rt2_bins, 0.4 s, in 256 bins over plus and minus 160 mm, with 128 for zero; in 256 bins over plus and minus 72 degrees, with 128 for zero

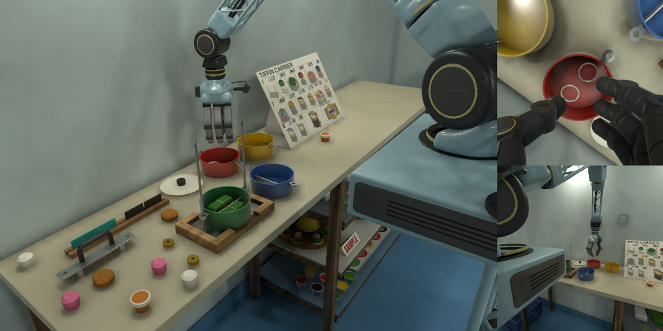R 756 -55 134, -1 0 -100, -66 75 1, 33, tips 0 -29 176, 30 28 178, 0 28 179, -30 28 178. Base. Camera -72 759 592, 59 -67 -45, -76 -64 -4

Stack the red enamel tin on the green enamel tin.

0 127 125 127 128 129 127 199 128 128 128 128 128 128 128 128 128 128 128 128 128 128 128
